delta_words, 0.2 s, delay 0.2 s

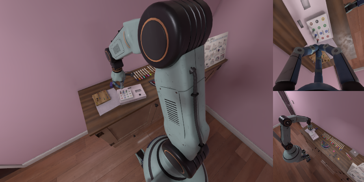R -115 497 438, -1 100 1, -52 0 -85, 1, tips 0 -9 146, 7 4 146, -7 4 146. Base. Head -31 52. Camera 645, 0 78 62, 100 0 0

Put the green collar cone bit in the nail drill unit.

R right 41 down 36 near 3 cw 1 tipright 1 close 1t500507496i491493494m510494494 B500500500
